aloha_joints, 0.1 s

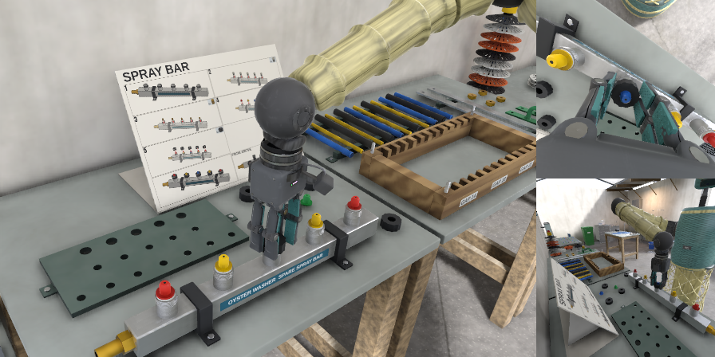R joints 115 27 63 112 -74 -68 -105, 651 3 107, -1 0 -100, -3 100 0, 41. Torso joints 634. Base. Camera 273 530 613, 52 -68 -52, -77 -63 6
[2.005, 0.464, 1.091, 1.946, -1.284, -1.189, -1.841, 0.37, 0.634, 0.000, 0.000, 0.000]

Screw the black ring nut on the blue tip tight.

[2.006, 0.464, 1.090, 1.947, -1.283, -1.192, -1.841, 0.25, 0.634, 0.000, 0.000, 0.000]
